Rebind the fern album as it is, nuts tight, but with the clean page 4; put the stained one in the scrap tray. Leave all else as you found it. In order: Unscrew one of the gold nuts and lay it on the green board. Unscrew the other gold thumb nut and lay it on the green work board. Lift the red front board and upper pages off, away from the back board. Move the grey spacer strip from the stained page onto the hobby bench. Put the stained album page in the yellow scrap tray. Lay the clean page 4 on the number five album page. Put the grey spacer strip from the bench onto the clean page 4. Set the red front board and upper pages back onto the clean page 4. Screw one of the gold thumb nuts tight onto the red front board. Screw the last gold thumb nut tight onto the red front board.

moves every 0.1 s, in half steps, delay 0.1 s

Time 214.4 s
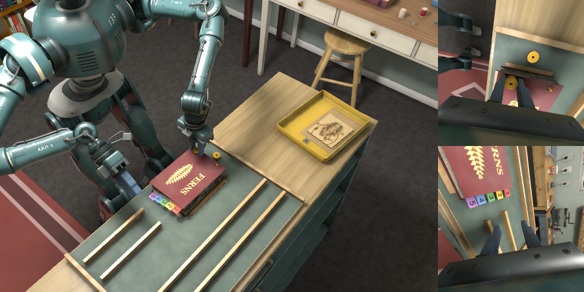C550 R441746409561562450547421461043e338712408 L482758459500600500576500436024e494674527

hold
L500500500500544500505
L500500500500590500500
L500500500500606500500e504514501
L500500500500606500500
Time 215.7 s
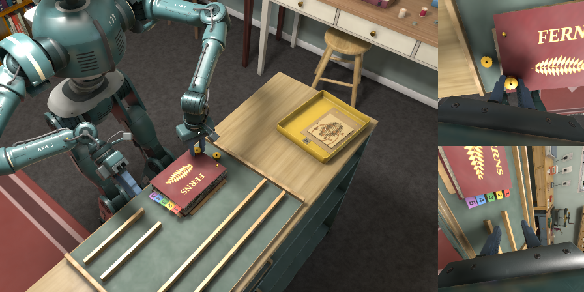C550 R441746409561562450547421461043e338712408 L482758459501600500408500460025e496681529

L497500500500606500500
L496500499500612500505e501508501
L496500499501612501500
L496500499500610500500
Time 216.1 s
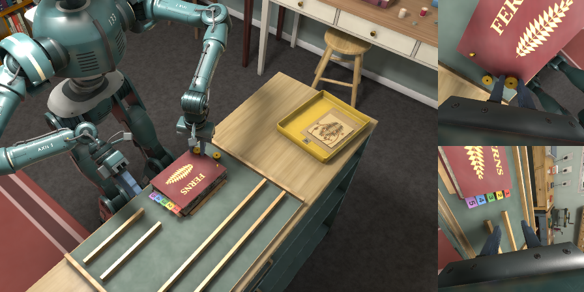C550 R441746409560562450548421461043e338712408 L482758459500600500411500545026e497683530

L496500499499612501500e501506501
L497500500500612503500
L497502500500610500500
L499502501500610500500e501508501
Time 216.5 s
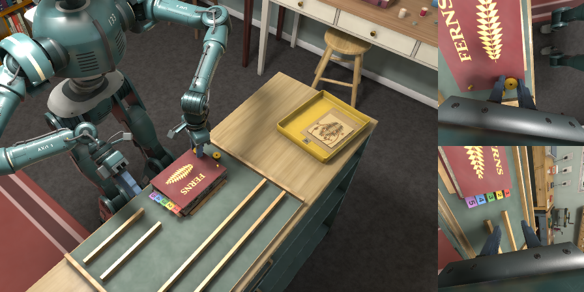C550 R441746409561562450547421461043e338712408 L481758459500600499472500596026e497685530

L500502503500608500500
L500502500500610500500e500504500
L499502501500610500500
L500500500500610500500
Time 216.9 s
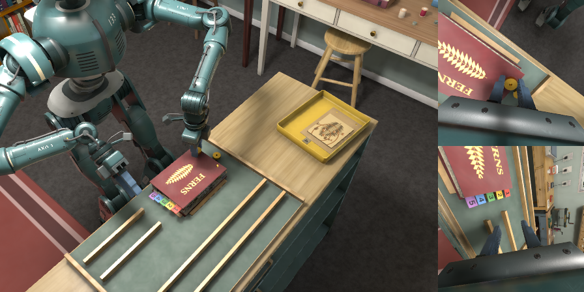C550 R441746409561562450547421461043e338712408 L481758459500600500549500587026e498686531

L500500500500610500500e500502500
L500500497500610500500
L499500499500610500500
L499500499499602501500e500500500
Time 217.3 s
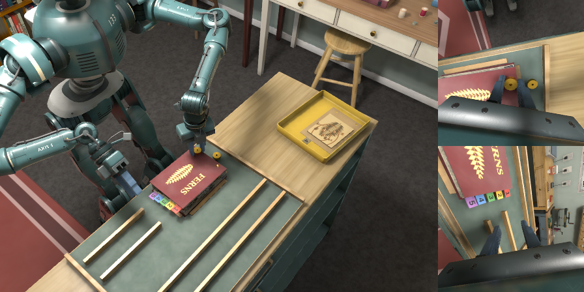C550 R441746409560562450548421461043e338712408 L482758460500600500597500526026e498688531

L497500497499566501500
L497500497500528500500
hold
L497500497499504501505
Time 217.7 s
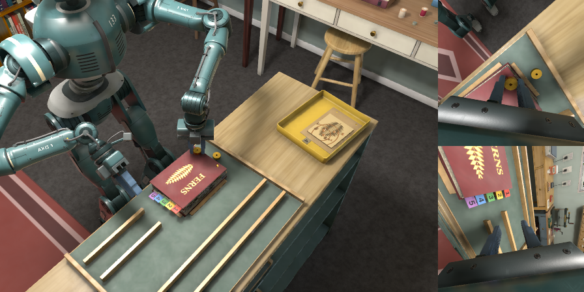C550 R441746409560562450547421461043e338712408 L482758460500600501600500497025e498687531

hold
L497500497499502501510
L497500497499502501508
hold
hold
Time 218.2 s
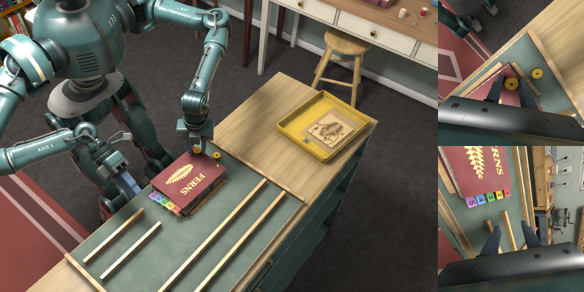C550 R441746409560562450547421461043e338712408 L481758459500600500600500496033e498687531

hold
hold
hold
L500488500500492500500
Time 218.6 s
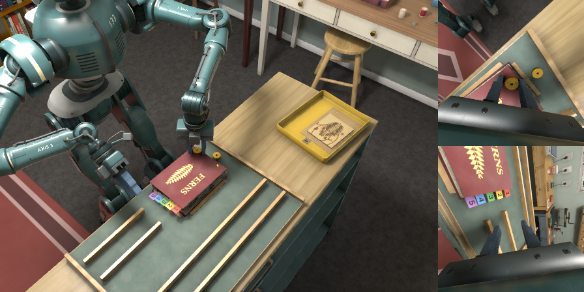C550 R441746409560562450547421461043e338712408 L482758459500600500600500496033e498687531

L500476500500478500500
L500472500501446499500
L500474500501412499500
L501484501500396500500e500482503
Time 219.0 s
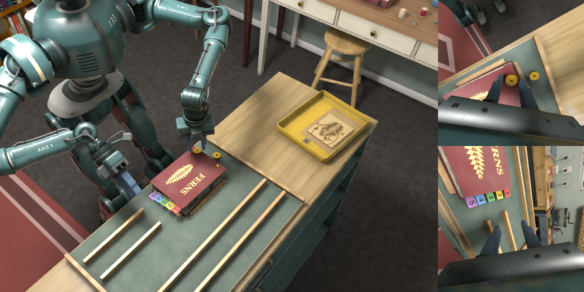C550 R441746409561562450547421461043e338712408 L482753459500600500593500536033e498685531

L504494501500392500500e500484503
L511500502500392500500
L516502504500392500500
L520502505500392500500e503494508
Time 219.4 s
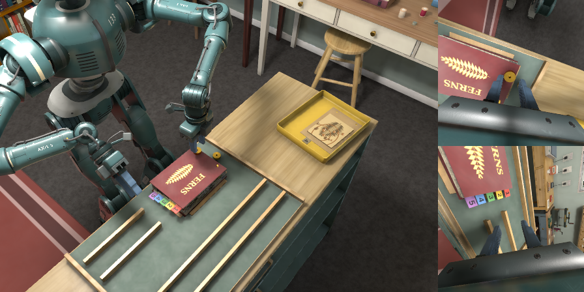C550 R441746409561562450547421461043e338712408 L484752460500600500537500593033e498683532

L523502505500392500500e502490504
L523500505500392500500e502490504
L522502506501390501500e502494504
L520502505500390500500e502494504
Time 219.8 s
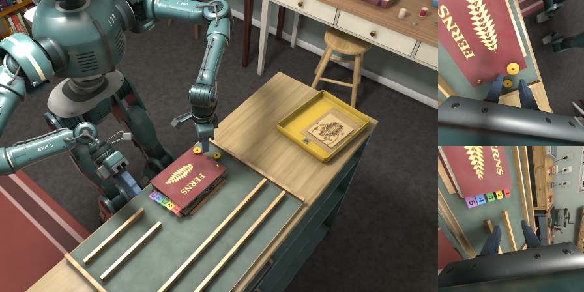C550 R441746409560562450547421461043e338712408 L489753461500600500456500590033e499681533

L521500503500392500500e502494504
L523500505500392500500e502494504
L523502505500392500500e502494504
L522502506500390500500e501494501
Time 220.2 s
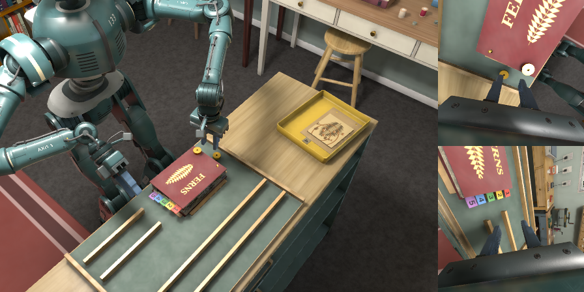C550 R441746409561562450547421461043e338712408 L493753462500600499404500529033e499679535

L520502505500390500500e502496504
L519500503500392500500e500494503
L516500504501392501500e497488497
L507500501501392501500
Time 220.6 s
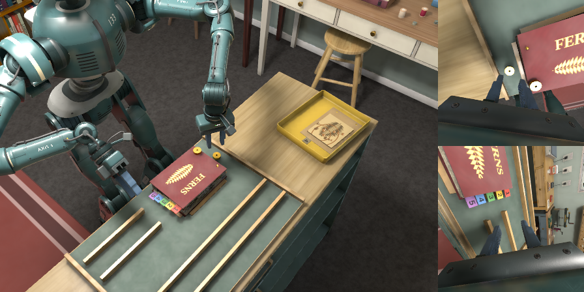C550 R441746409560562450548421461043e338712408 L497753463500600500410500457033e499679535

L501500501501392499500
L500500500501392499500e496488499
L500500500500392500500
L500500500500392500500e496488496
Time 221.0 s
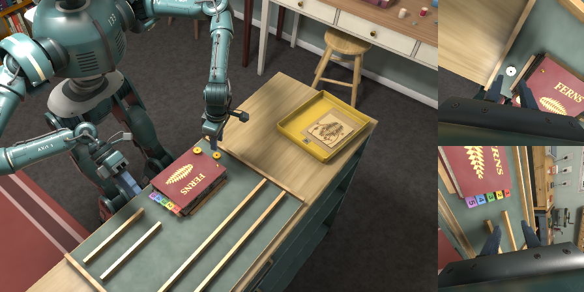C550 R441746409560562450547421461043e338712408 L498753463500600500470500405033e498676534

L500500500500392500500
L500500500500392500500e494484495
L500500500500394500500
L500500500501418499500
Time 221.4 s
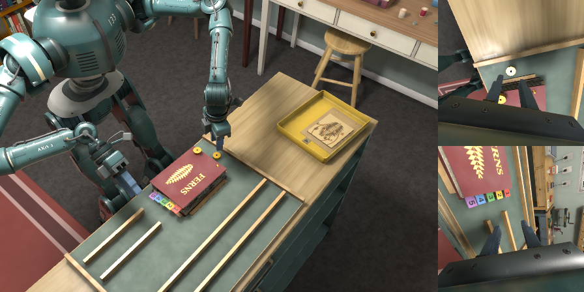C550 R441746409561562450547421461043e338712408 L498753463500600500558500419033e497673533

L500500500500444500500
L500500500500470500500
hold
hold
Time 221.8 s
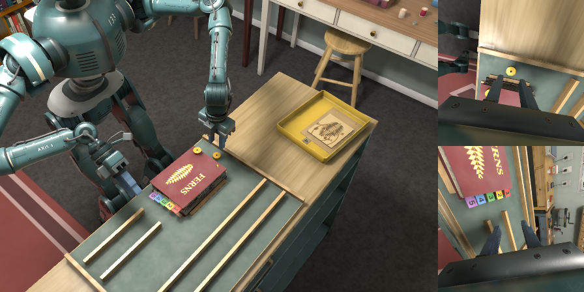C550 R441746409560562450547421461043e338712408 L498753463500600501578500437033e497672533

hold
hold
L500504500500494500503
L500512500500486500500
L500522500500478500500e495500493
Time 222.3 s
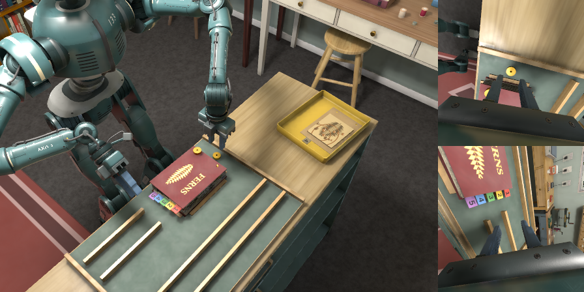C550 R441746409561562450547421461043e338712408 L498754463500600501580500439036e497672533

L500528500500470500500e495504490
L500528500500466500500
L500530500500470500500
L500534500500480500500
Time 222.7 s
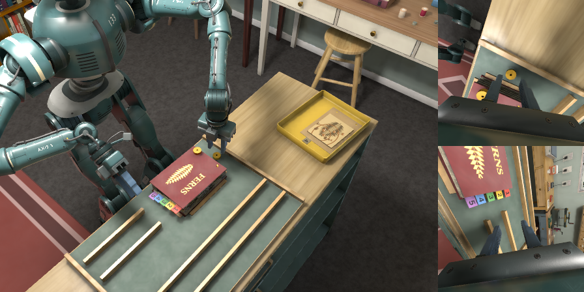C550 R441746409560562450547421461043e338712408 L498760463500600501591500459036e496674531

L500538500500490500500
L500536500
L500530500
L500516500
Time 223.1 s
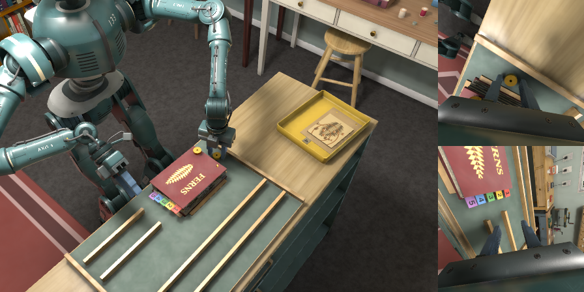C550 R441746409560562450547421461043e338712408 L498768463500600501594501465036e496678530

hold
L500500500
L500500500500500500464
hold
hold
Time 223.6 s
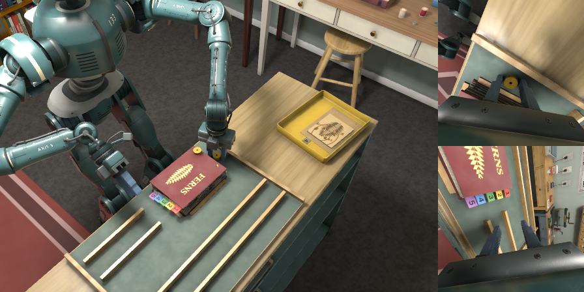C550 R441746409560562450547421461043e338712408 L498769463500600501594500465030e496679529

hold
hold
hold
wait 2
L500484500
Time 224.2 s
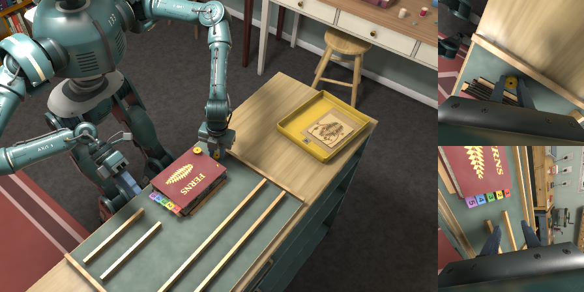C550 R441746409560562450547421461043e338712408 L498769463500600501594500465025e496679529

L500466500
L501444499
L503434494e495460509
L507446471
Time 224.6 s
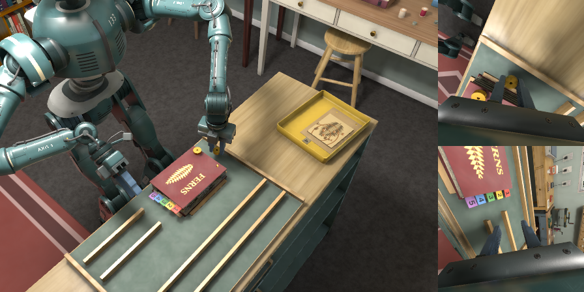C550 R441746409561562450547421461043e338712408 L498758462500600500594500465025e496673531

L515472448
L516490438
L516498444
L510500466
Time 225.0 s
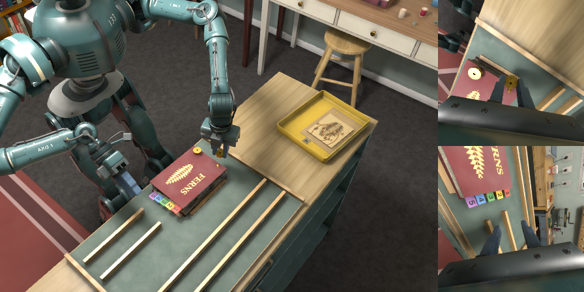C550 R441746409560562450548421461043e338712408 L501754451499600501594501465025e490678521

L504500487
hold
hold
hold
hold
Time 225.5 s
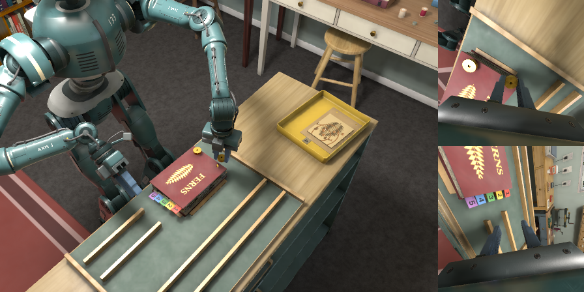C550 R441746409561562450547421461043e338712408 L502754449500600501594501465025e489679520

hold
L495500493
L490500488
L485500484
L485500481
L491502486
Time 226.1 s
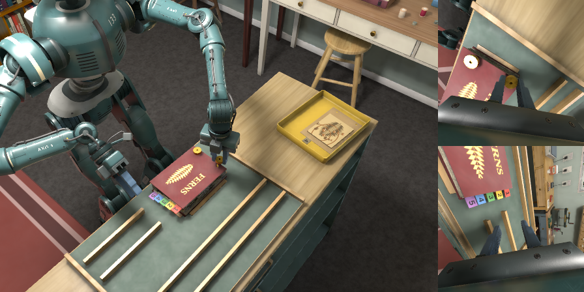C550 R441746409560562450547421461043e338712408 L500754446500600501594500465025e487680517

L497504494
L500508500
L499514501
L500514500
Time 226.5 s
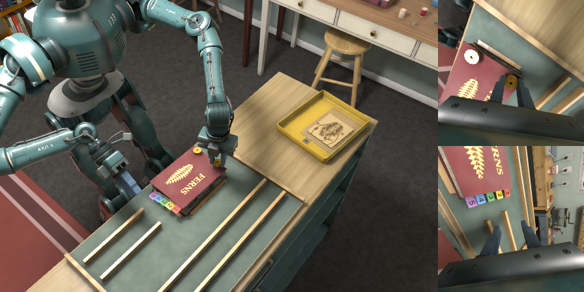C550 R441746409560562450547421461043e338712408 L499755445500600501594501465025e486681516

L500510500
hold
hold
hold
L500502500499544499500e501498499
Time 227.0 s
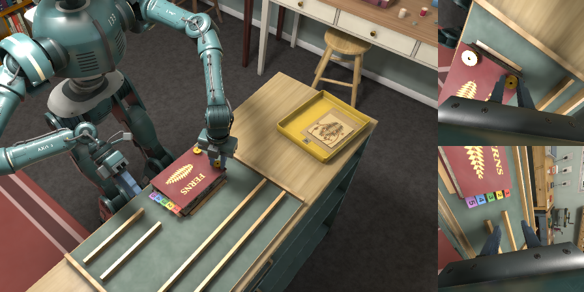C550 R441746409561562450547421461043e338712408 L499757445500600501594501465025e486682516

L500502500499588499500
L500502500497602500500
L500502500497604500500e506504505
L500502500497606500500
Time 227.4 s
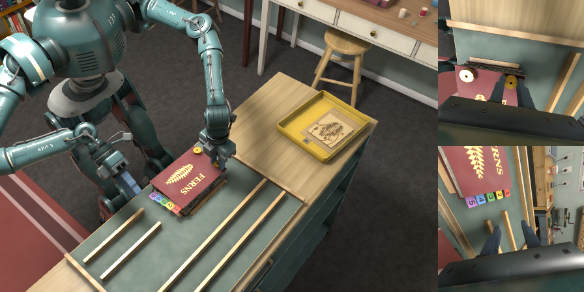C550 R441746409560562450547421461043e338712408 L499757445500600501556501417025e487683516

L500502500499604501500
L500502500499604501500
L500502500499606501500e504506504
L500502500499606501500
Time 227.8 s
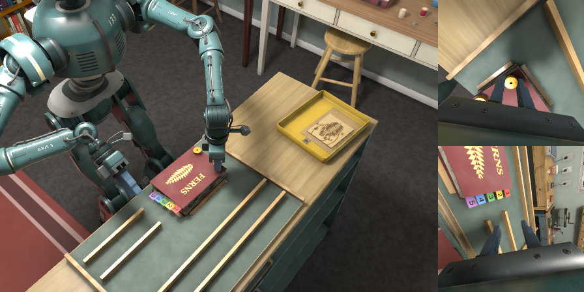C550 R441746409561562450547421461043e338712408 L499757445501600501489501401025e488685517

L500502500499604501500
L500502500499604501500e504506501
L500502500500604503500
L500502500500606503500
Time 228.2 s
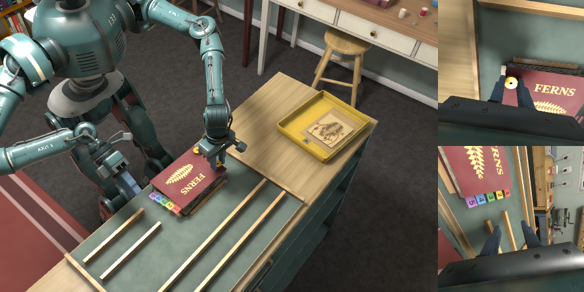C550 R441746409561562450547421461043e338712408 L499757445501600500421501439025e488685518

L500502500500606503500e501506501
L500502500500604503500
L500502500500604503500
L500504500501604501500e499506501
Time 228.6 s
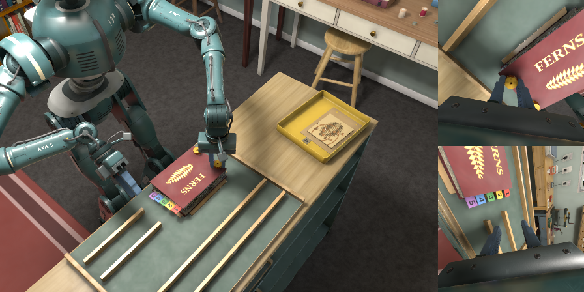C550 R441746409561562450547421461043e338712408 L499757445501600499403501524025e489688518

L500504500501604501500
L500504500501606501500
L500504500501604501500e499506501
L500504500500606500500
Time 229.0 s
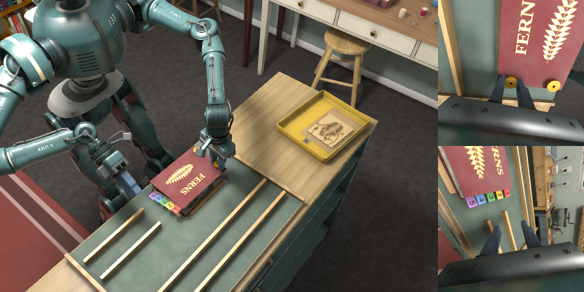C550 R441746409561562450547421461043e338712408 L499757445500600499441501581025e489689519

L500504500500606500500
L500504500503606500500e497508497
L500504500501604499500
L500504500501604499500e498502496
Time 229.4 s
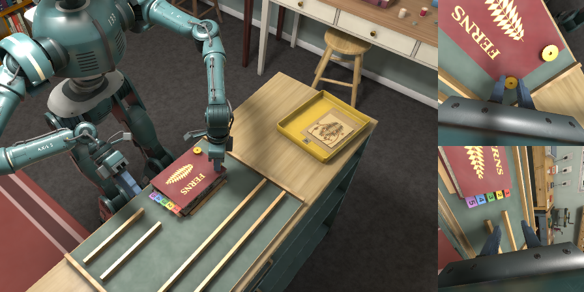C550 R441746409561562450547421461043e338712408 L499757445500600499527501596025e490690519

L501504499501604499500
L501504499501604499500
L500504500501598499510e498500496
L500504500500560500509
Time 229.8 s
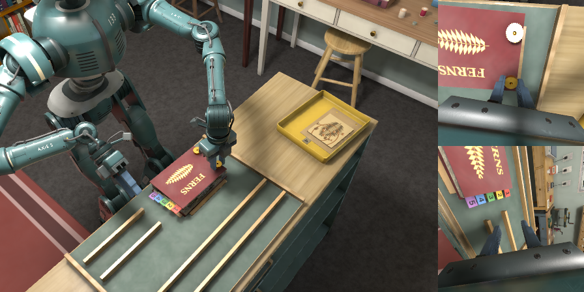C550 R441746409561562450547421461043e338712408 L499757445499600500582501557025e489691518

L500502500500522500500
L501498499
L501498499500492497500
L500500500501452499500
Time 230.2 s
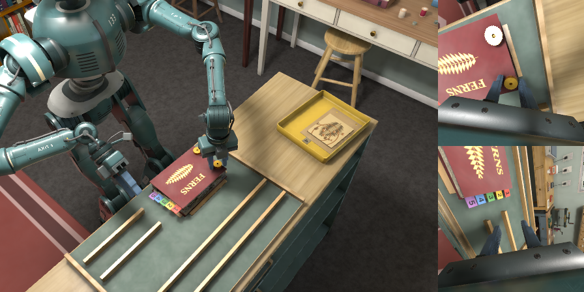C550 R441746409561562450547421461043e338712408 L499758445499600500594500533034e489690518

L500500500500412500500
L500500500500394500500e501496501
L500500500500392500500
L499500499500392500500
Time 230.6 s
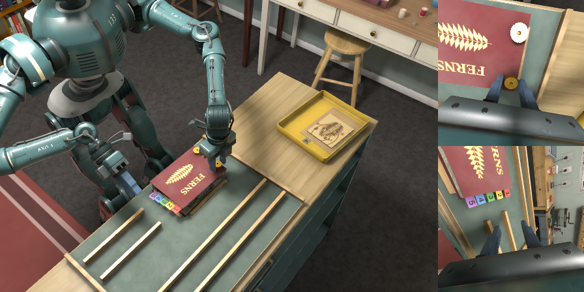C550 R441746409561562450547421461043e338712408 L499758445500600500564500577034e489690518

L500500500500390500500e501494499
L501500501500390500500
Re501498499 L500500500500392500500e499490499
L500500500500390500500
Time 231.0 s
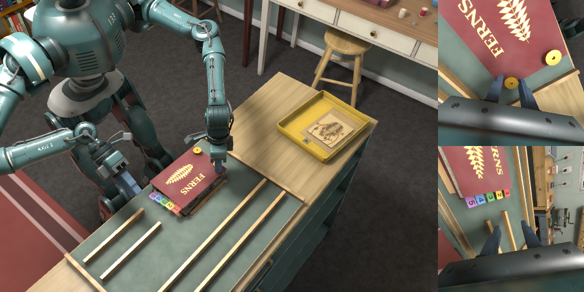C550 R441746409561562450547421461043e338711408 L499758445500600499476500597034e489689518

L500498500500390500500
L500500500501390501500e496492499
L500500500501392501500
L501498499500392500500
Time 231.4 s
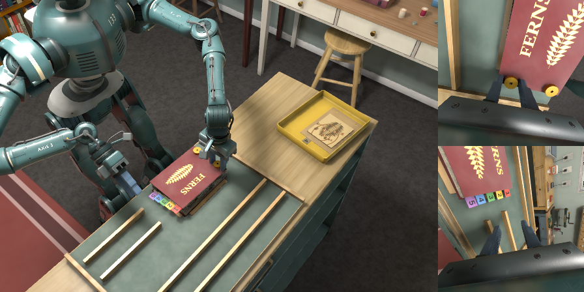C550 R441746409561562450547421461043e338711408 L499758445500600500412500547034e489687518

L500500500500392500500
L500500500500390500500e499494499
L500500500501390499500
L501500501501392499500e496490496
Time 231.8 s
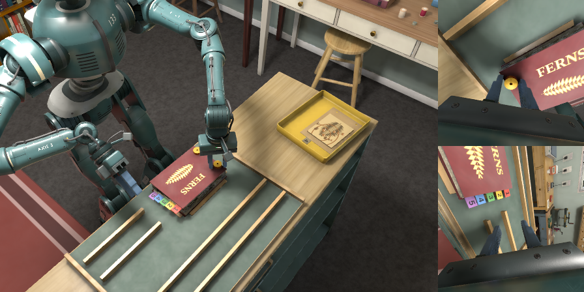C550 R441746409561562450547421461043e338711408 L499758445500600500406500466034e489686518

L500500500500392500500
L500498500499390501500
L500500500499390501500e498492496
L500500500500392500500
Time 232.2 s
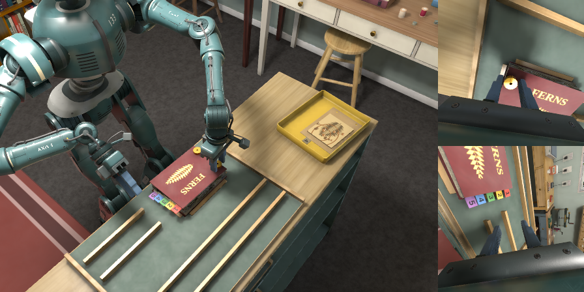C550 R441746409561562450547421461043e338711408 L499758445500600500462500408034e488685517

L500500500500392500500
L499500501500392500500e497490494
L500500500501390501500
L499500499500390500500
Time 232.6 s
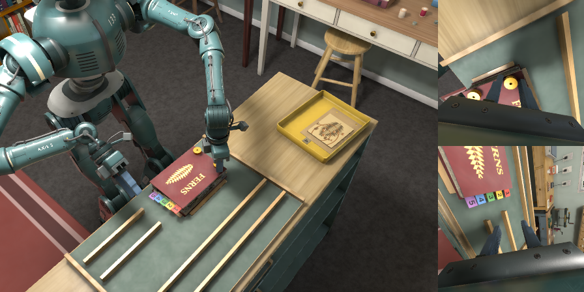C550 R441746409560562450547421461043e338711408 L499758445500600500542500409034e487683516

L500500500500390500500e497492497
L501498501500392500500
L500498500500398500500e494486495
L500502500500438500500
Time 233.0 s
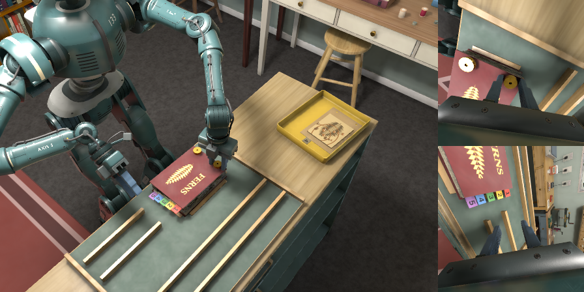C550 R441746409560562450547421461043e338711408 L499757445500600500595500470034e486681516

L500500500500480500500
hold
L500500500500500500467
hold
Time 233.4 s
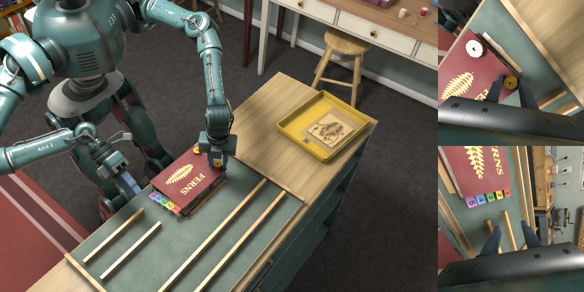C550 R441746409561562450547421461043e338711408 L499758445500600500599500488034e486681516

hold
hold
hold
hold
L500500500500546500500
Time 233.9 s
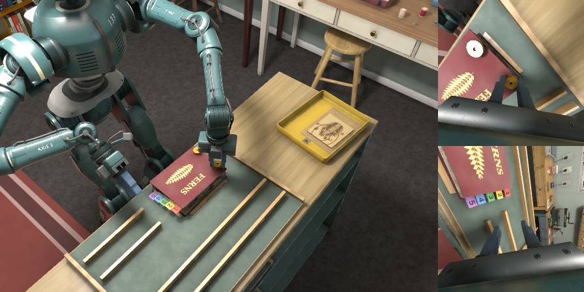C550 R441746409561562450547421461043e338711408 L499757445499600500599501488024e486681516

L500500500500592500500
L500500500500608500500
L500500500500610500500e501506501
L500500500500610500500
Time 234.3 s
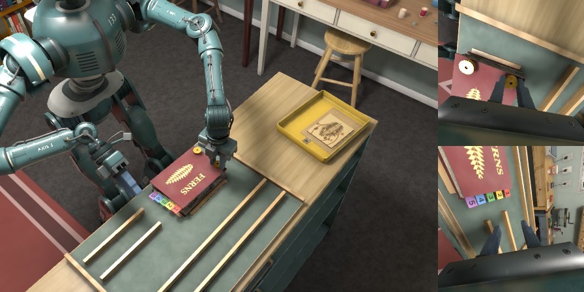C550 R441746409560562450547421461043e338711408 L499758445500600501571501430024e487683516

L500500500500610500500
L500500500500608500500e503506506
L500500500499608501500
L500500500499610501500e503502506
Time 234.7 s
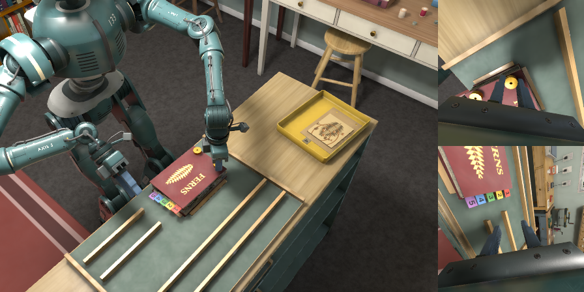C550 R441746409560562450547421461043e338711408 L499758445500600501507501400024e488684517

L500500500499608501500
L500500500499608501500
L500500500499610501500e504506504
L500500500499610501500
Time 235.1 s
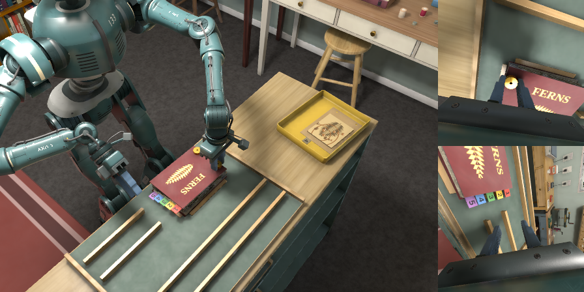C550 R441746409561562450547421461043e338711408 L499758445501600500424501435024e489686518

L500500500499610501500
L500500500499610501500e503504500
L500500500500608503500
L500500500501610501500
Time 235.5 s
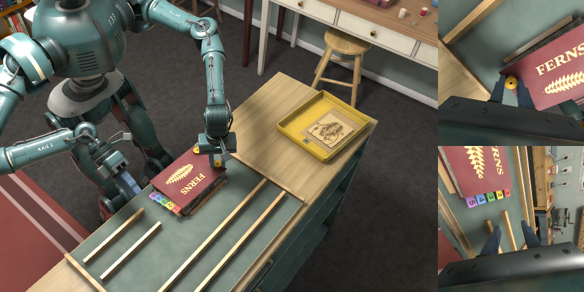C550 R441746409560562450547421461043e338711408 L499758445501600500400501503024e489687518

L500500500500610500500
L500502500499610501500e501504501
L500500500501608501500
L500500500501610501500
